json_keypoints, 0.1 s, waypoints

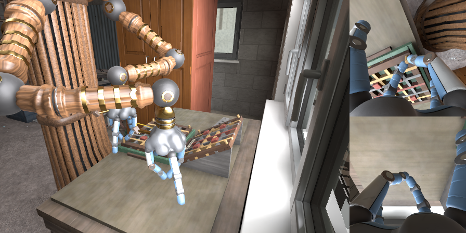R 628 -364 88, 0 0 -100, 77 64 0, 0, tips 0 -9 178, 131 0 169, 0 8 178, -131 0 169. L 336 -166 81, -1 0 -100, -97 -25 1, 4, tips 0 12 177, 116 0 177, 0 -12 177, -116 0 177. Base. Camera 845 -893 531, -31 87 -38, 94 33 -1
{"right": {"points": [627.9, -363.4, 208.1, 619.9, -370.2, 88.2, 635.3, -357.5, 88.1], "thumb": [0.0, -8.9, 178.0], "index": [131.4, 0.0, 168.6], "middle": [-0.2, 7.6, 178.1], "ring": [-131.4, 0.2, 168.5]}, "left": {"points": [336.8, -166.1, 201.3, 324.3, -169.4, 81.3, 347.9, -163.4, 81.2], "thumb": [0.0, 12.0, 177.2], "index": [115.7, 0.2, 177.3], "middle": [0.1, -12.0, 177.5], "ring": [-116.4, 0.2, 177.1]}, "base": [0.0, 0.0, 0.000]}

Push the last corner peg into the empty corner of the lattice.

{"right": {"points": [627.9, -362.3, 208.5, 620.0, -369.5, 88.5, 635.4, -356.8, 88.4], "thumb": [0.0, -6.0, 177.1], "index": [130.3, 0.0, 168.7], "middle": [-0.2, 4.3, 176.4], "ring": [-130.3, 0.2, 168.7]}, "left": {"points": [336.3, -167.0, 200.8, 324.1, -169.7, 80.8, 348.6, -163.5, 80.8], "thumb": [0.0, 13.2, 177.4], "index": [116.0, 0.2, 177.1], "middle": [0.1, -13.0, 177.5], "ring": [-116.3, 0.2, 177.1]}, "base": [0.5, -0.2, 0.000]}
